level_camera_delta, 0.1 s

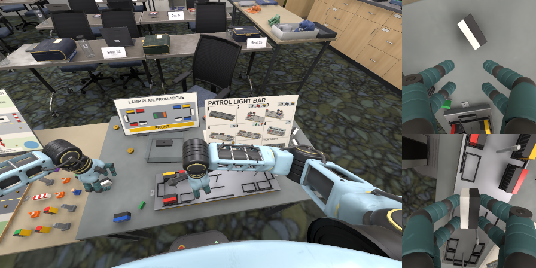R -10 552 184, 1 100 0, -38 1 92, 20, tips 19 -17 130, 19 20 131, -19 18 131, -19 -18 131. L -383 594 217, 6 100 1, 8 -1 100, 39, tips 19 27 131, 19 -28 131, -19 -28 131, -19 28 131. Base. Camera 1534, 0 79 61, 100 0 0

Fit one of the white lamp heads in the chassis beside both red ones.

R455539484500521502485t500512495i500479492m500481492r500519492 L457516509498444505501i500501500m500500500r500500500 B500500500
